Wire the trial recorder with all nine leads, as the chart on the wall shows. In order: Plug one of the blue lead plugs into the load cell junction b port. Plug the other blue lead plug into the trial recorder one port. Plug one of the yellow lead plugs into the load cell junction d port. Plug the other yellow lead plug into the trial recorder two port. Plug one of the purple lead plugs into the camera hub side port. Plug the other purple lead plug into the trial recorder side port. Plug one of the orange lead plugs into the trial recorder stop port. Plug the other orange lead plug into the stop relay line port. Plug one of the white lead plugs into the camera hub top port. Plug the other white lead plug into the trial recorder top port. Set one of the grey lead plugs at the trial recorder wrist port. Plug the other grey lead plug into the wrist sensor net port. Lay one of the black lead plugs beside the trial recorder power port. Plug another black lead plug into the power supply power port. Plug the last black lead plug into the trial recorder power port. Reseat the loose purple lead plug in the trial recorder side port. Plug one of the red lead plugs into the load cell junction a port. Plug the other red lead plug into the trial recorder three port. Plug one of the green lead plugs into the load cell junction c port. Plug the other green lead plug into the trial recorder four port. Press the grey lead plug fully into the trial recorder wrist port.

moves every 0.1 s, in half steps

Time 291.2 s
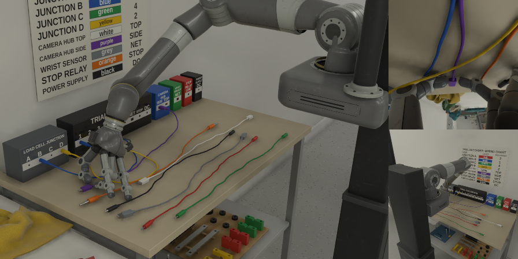C523 R428687579469586460572494430021t500476658i530626656m500521660r470622659e518566642

Rt500504500m500495500
Rm500495500
Rt500503500m500495500
Rt500503500m500495500
Rt500504500m500495500
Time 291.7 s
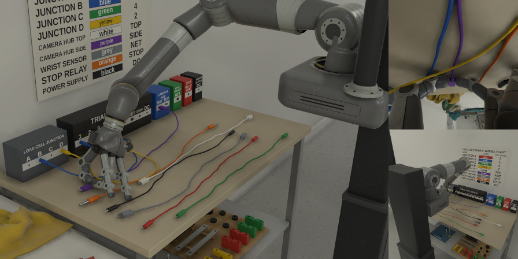C523 R428687579469586460572494431011t500480658i530626656m500514660r470622660e518566642

Rt500504500m500495500
Rt500501499m500497498
Rt500505497i500496503m500490494r500499500
Rt500509495i500493506m500485491r500496503
Rt500510495i500493506m500484491r500493506
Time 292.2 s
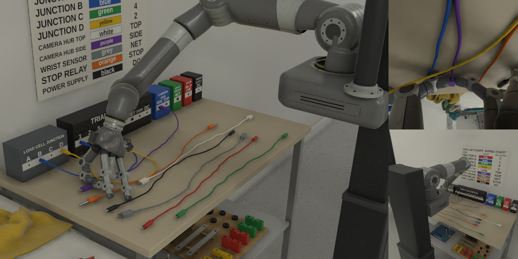C523 R429687579469586460572494431009t500481658i530624657m500513661r470617663e519566642

R500498500i500493506r500494504
R498494501i500493506r500495503
R498490501i500492506r500496503
R498488501i500492506r500492505
R500484500i500492506
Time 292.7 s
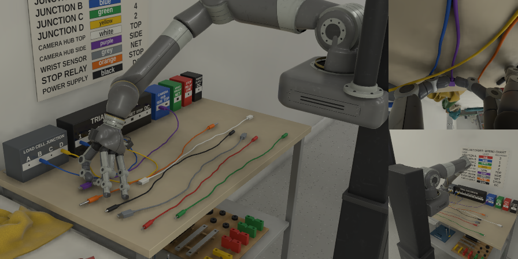C523 R428685579469586460572494430009t500481659i530615665m500513661r470607671e519564642

R500478500t500508496i500492505m500488494r500497502
R500476500t500505497i500492505m500491496r500497502
R500478500i500492505
R502486499i500492505r500499500
Ri500492505
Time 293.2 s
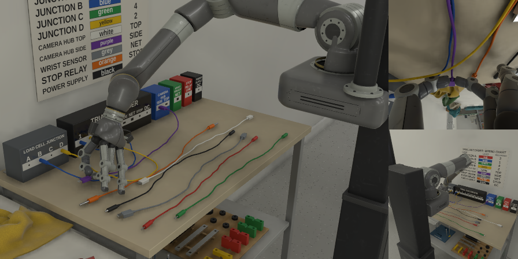C523 R429680579469586461572494430009t500481659i530603672m500513661r470602673e520560643

Ri500492504r500500499
Rr500497501
Rr500495502
Ri500497501r500494503
Rr500494503
